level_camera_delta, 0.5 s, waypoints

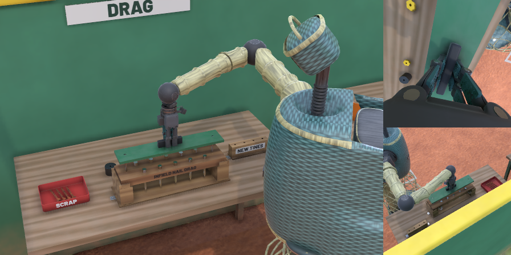R -97 1125 1792, 0 100 -1, 36 -1 -93, 18. Camera 2116, 0 51 86, 100 0 0

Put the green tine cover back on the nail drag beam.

R500512500501500501482
